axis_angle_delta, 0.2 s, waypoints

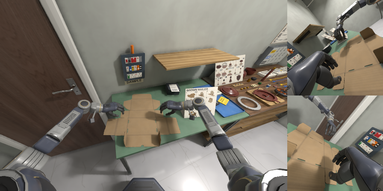R 550 -155 86, 11 41 -90, 24 87 43, 30, tips 15 24 124, 21 70 125, 4 69 125, -12 70 122, -28 72 109. L 539 175 85, 13 -41 -90, -30 85 -43, 30, tips 15 -24 124, 21 -69 125, 4 -70 125, -12 -70 122, -28 -72 109. Base. Head 0 43. Camera 117 0 668, 73 0 -68, 0 -100 0

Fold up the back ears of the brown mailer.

right position: 5.5 -0.7 -5.0; rotation: -0.20 -0.16 -0.97 2.6; gripper: 3.1; thumb: 0.0 0.0 0.0; index: 0.0 0.0 0.0; middle: 0.0 0.0 0.0; little: 0.0 0.0 0.0
left position: 5.5 1.1 -4.9; rotation: 0.09 -0.15 0.98 2.6; gripper: 3.1; thumb: 0.0 0.1 0.0; index: 0.0 0.0 -0.1; middle: 0.0 0.1 0.0; ring: 0.0 0.0 0.0; little: 0.0 0.0 0.0
base: 0.0 0.0 0.0
